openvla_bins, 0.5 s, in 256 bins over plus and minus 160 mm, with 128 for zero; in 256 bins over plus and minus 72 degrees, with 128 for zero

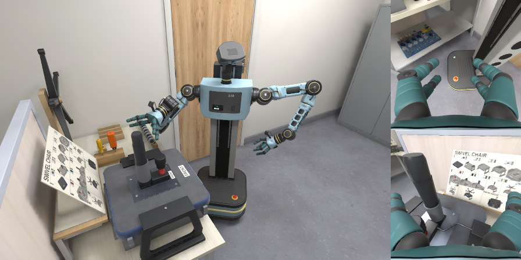R -261 4 1045, -60 64 -49, -78 -33 54, 112, tips 19 -94 113, 19 91 115, -19 94 113, -19 -94 113. L 408 122 1477, -76 42 49, 24 -51 83, 59, tips 19 38 131, 19 -37 131, -19 -37 131, -19 37 131. Base. Camera 1635, -2 -85 -52

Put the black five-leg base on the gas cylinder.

127 129 128 128 128 128 255 128 128 128 128 128 128 128 128 128 128 128 128 128 128 128 128 128 128 137 128 128 128 128 128 128 128 128 128 128 128 128 172 97 115
